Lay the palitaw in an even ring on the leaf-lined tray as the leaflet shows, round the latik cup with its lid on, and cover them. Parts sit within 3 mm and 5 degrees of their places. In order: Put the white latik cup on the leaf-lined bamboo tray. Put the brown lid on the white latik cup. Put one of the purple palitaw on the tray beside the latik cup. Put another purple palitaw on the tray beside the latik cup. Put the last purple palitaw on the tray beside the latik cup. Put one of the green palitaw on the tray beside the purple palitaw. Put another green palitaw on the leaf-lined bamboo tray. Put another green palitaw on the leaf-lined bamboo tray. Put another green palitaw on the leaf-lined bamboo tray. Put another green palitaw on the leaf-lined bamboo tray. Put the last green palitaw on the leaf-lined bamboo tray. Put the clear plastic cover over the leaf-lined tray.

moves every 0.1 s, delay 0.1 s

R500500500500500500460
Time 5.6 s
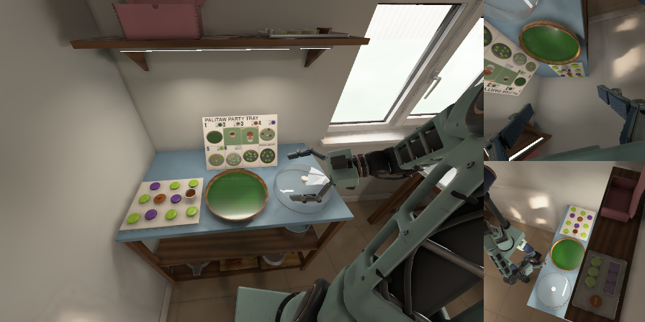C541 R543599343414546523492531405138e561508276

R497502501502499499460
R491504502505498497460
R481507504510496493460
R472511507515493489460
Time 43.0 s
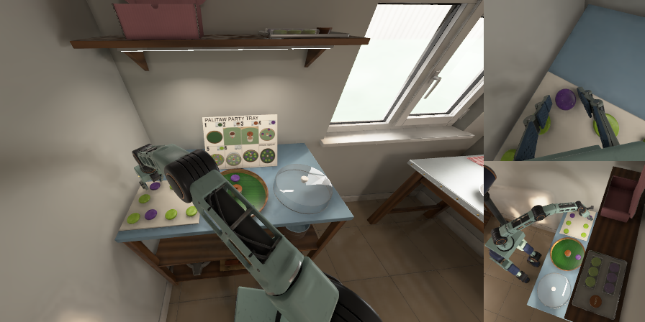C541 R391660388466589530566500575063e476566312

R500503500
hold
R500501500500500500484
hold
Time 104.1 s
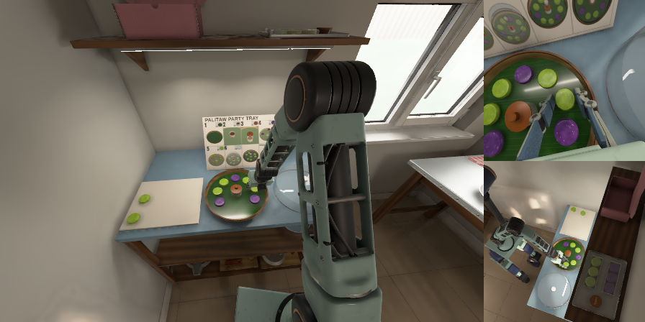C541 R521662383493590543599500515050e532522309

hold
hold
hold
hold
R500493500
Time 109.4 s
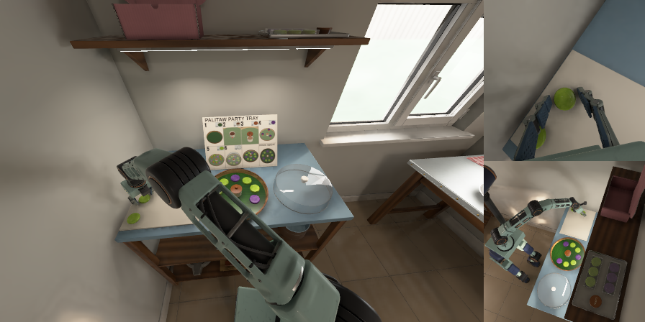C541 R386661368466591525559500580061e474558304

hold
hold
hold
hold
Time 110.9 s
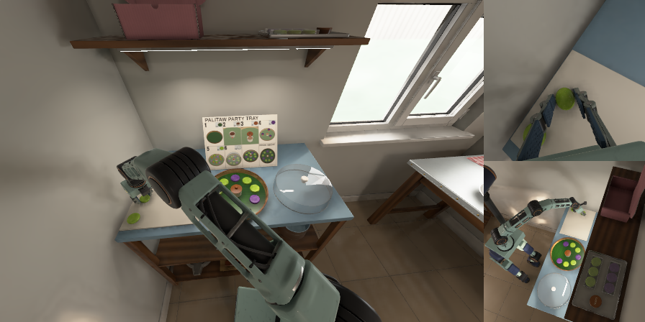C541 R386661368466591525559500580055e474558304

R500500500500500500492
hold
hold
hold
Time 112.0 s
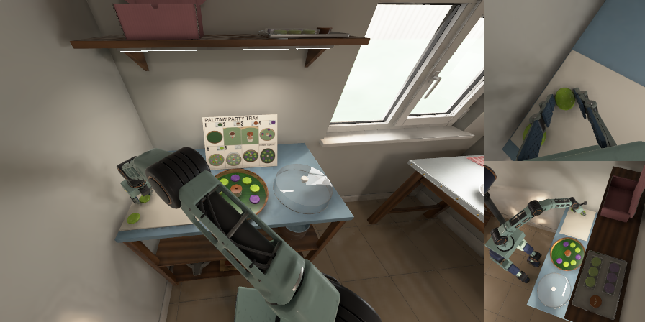C541 R386661368466591525559500580048e474558304

R501485500
R505474499500502500500
R512467498500505500500
R527469497500509500500
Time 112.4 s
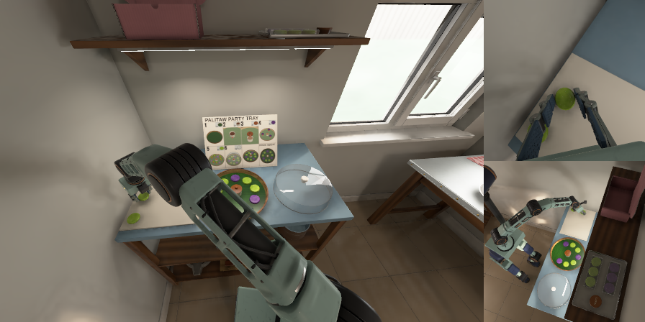C541 R388653368467591526561500579047e477550301

R542478495500511500500
R550489495499511499500
R553497495499511499500
R554501495500511499500
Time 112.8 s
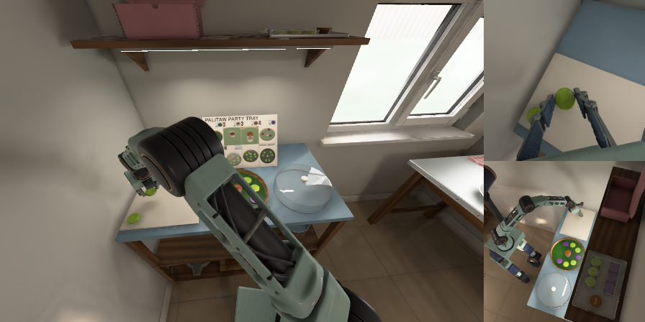C541 R407645366471590531573500568047e485534295

R554501494500511499500
R554500494499512499500
R553500494499512499500
R554501494500512499500
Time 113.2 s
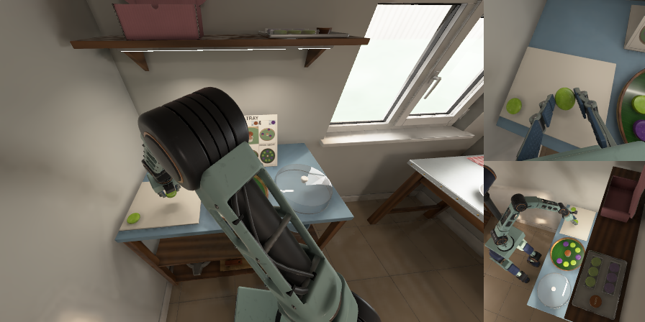C541 R430645363476590536584500555047e493524288

R555501494500511499500
R553500495499511499500
R554501495499512499500
R554501494500512499500
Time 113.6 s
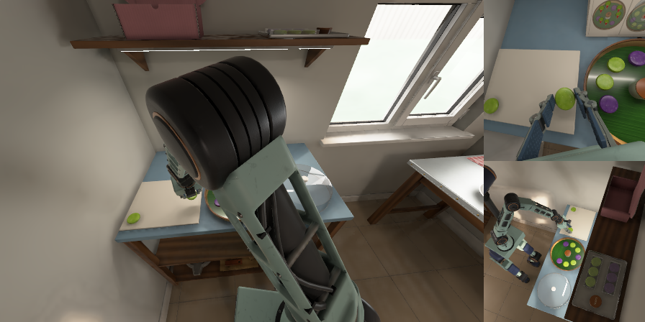C541 R454645361483591539592501539047e501517282

R553500494500511499500
R555500495500511499500
R553500495500511499500
R553501495499512499500
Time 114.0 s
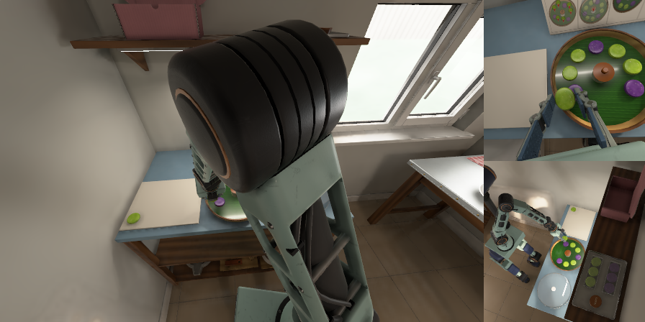C541 R478645358490590542597500523047e508512278

R553502495499512499500
R551506495500511500500
R546510495500510500500
R534518496500509499500
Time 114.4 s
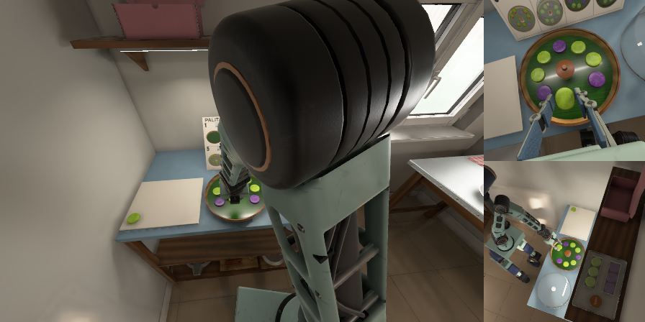C541 R501646355496591542600501507047e514510278

R519524498500507499500
R507521500500504499500
R502514500
R500507499
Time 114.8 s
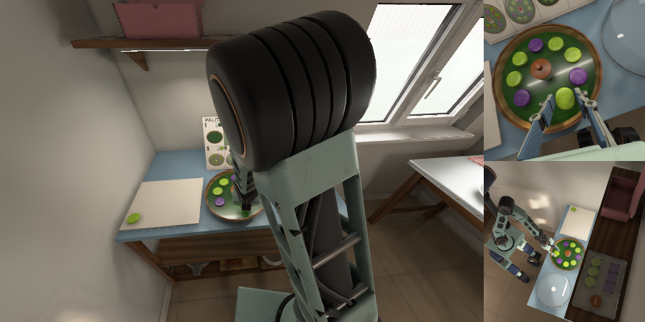C541 R508655354501591542600500498047e509514284

hold
R500500500
hold
hold
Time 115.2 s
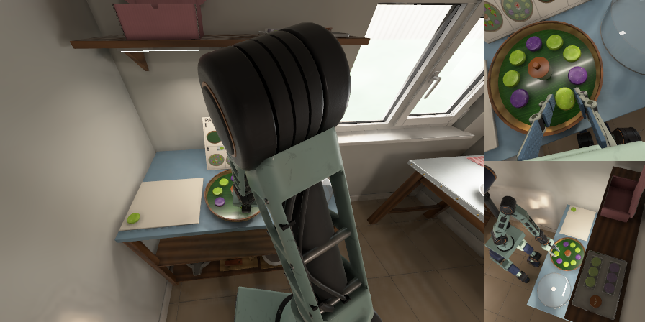C541 R508656355501591542600500498047e508514285

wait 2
R499503501
R499507501
R499510501
R500510501
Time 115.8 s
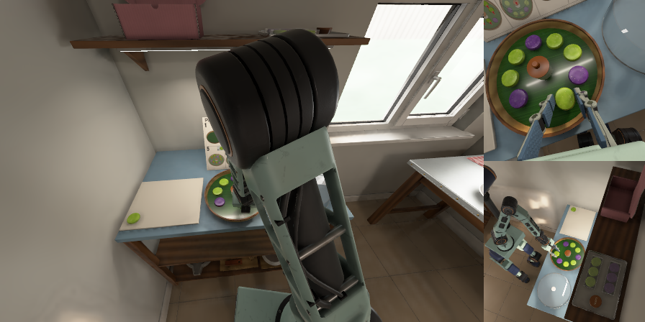C541 R508659355501591542600500498047e507516287

R500508500
R500505500
hold
R500501500
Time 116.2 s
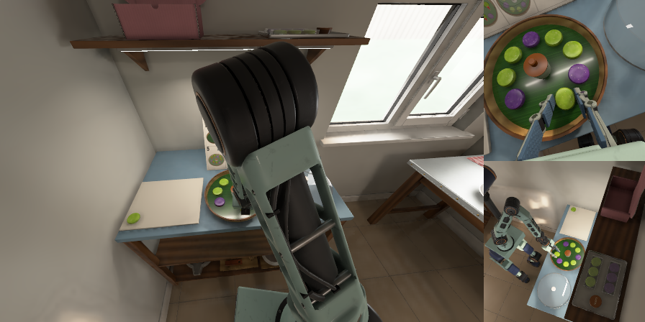C541 R508661355501591542600500498047e506518289

hold
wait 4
R500500500500500500513
hold
hold
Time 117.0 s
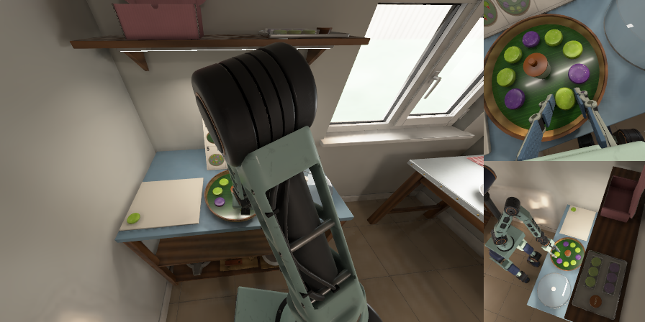C541 R508661355501591542600500498056e506518289

hold
hold
hold
R500493500
R498485500
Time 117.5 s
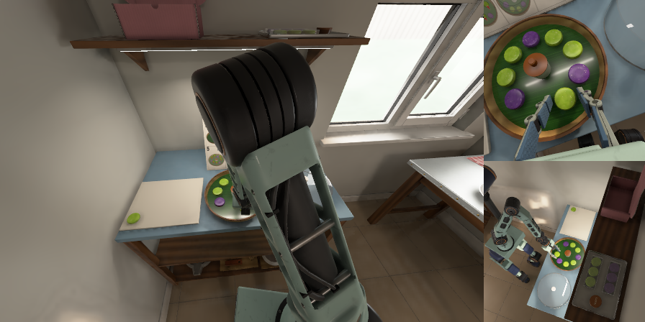C541 R508660355501591542600500498061e506517288

R490476499500497500500
R478472498500493500503
R463480496500490500500
R450489495500487500500
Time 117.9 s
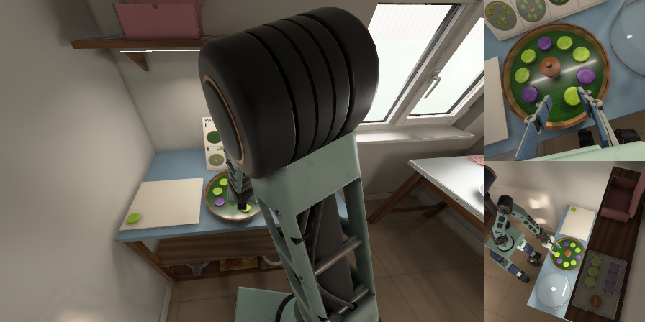C541 R498650354497591542600500507064e509512279

R444496494499486499500
R445499495499486500500
R445500495500486501500
R445500494500486500500
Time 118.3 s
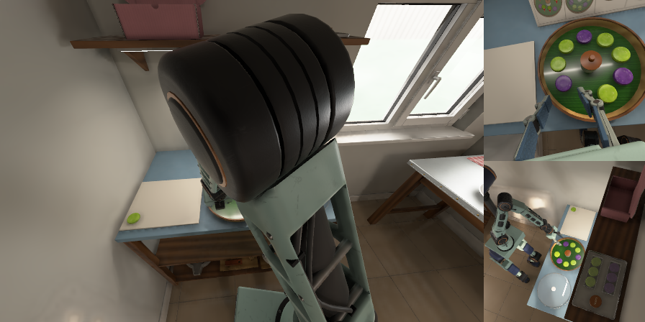C541 R474649352489591540596500528064e504514277

R443500493500485500500
R445500494500486501500
R445499495500486501500
R445500494500486501500
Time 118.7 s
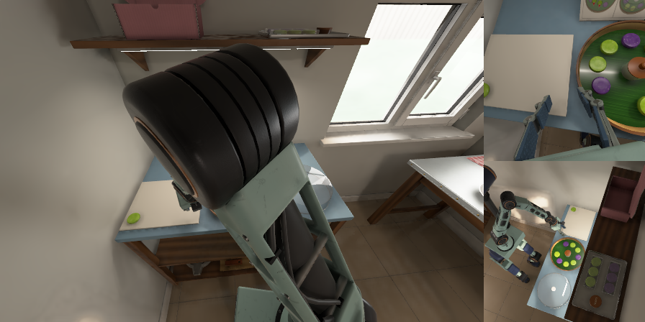C541 R450649349481591537588499548064e497518279

R444500494500485501500
R445499494500486501500
R446499494499486500500
R444500494499485500500
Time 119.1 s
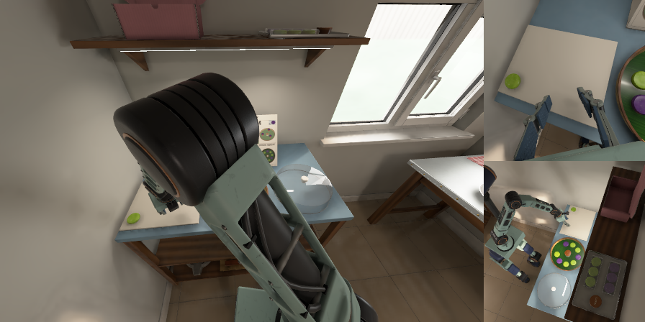C541 R425649347474591531575499566064e491523284

R445500495500486501500
R446500494500486501500
R447500493500486501500
R449501495500487501500
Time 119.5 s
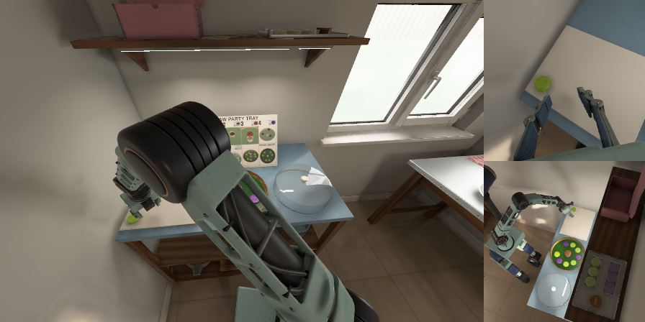C541 R401649344468592524559499580064e483533290

R458504496500489501500
R468507497500491501500
R481509498500495501500
R492510499
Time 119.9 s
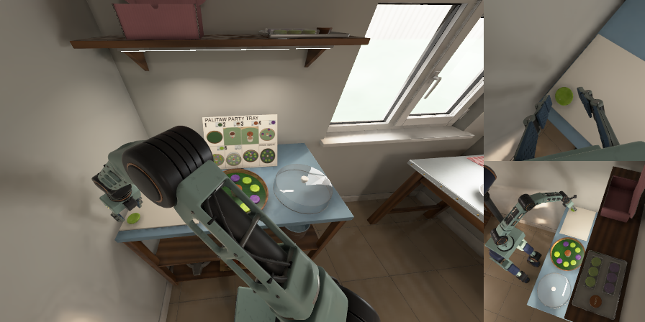C541 R386652343465592520549500587064e477542294

R498507499
hold
hold
hold
hold
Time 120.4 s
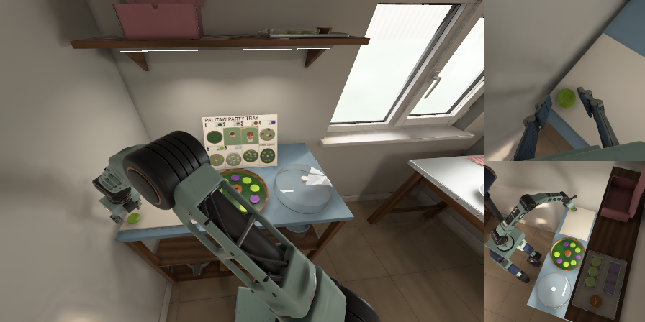C541 R386654343465591520548500587064e477543294

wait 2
R500504500
R500509500
R500514501
R500516501
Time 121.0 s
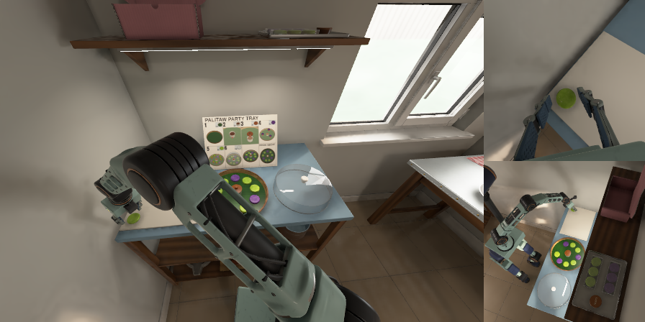C541 R386657343465592520548500588064e476545295

R500512500
R500508500
hold
hold
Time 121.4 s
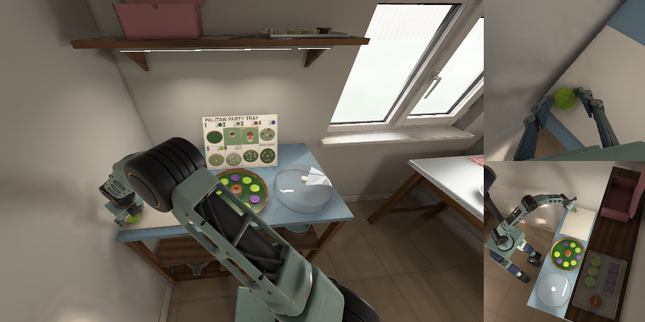C541 R386661343465592520548500588064e475547296

R500499500500500501484
hold
R500500500500500500500
hold
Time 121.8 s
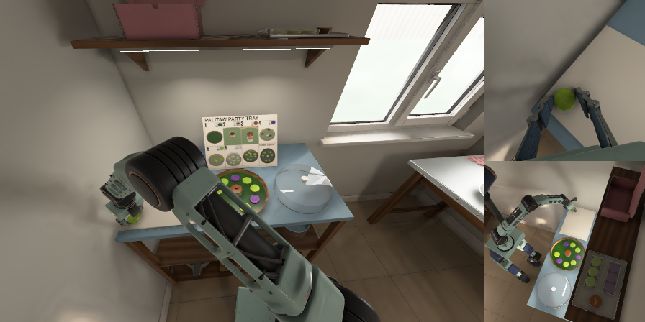C541 R386661343464591520548500588050e475547296

hold
hold
hold
R500501500500500500497
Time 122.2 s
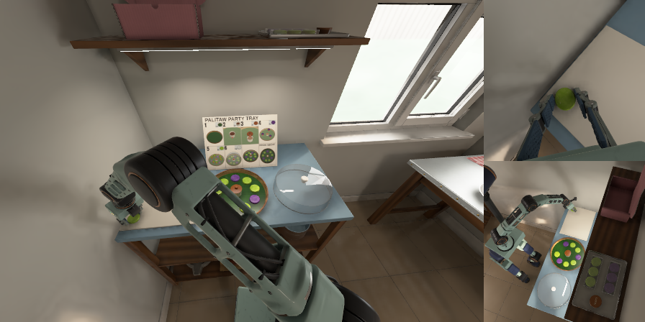C541 R386661343464591520548500588048e475547296

R500501500500500500496
R500501500500500500509
hold
hold
